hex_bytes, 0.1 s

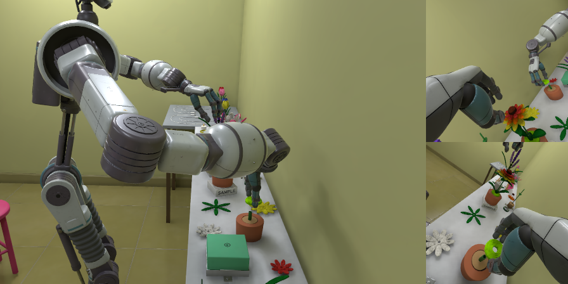R 162 550 1097, 1 100 1, -1 -1 100, 51, tips 21 20 153, 34 91 155, 9 91 154. L 9 369 1472, 46 84 -29, -71 54 45, 27, tips 22 -34 153, 34 -81 155, 9 -81 155. Camera 692, 1 31 95, 100 -4 0

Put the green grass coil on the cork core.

8237CC854800800800B3B800800800800800800800800800800800800800800800C71800800800800800800800800800
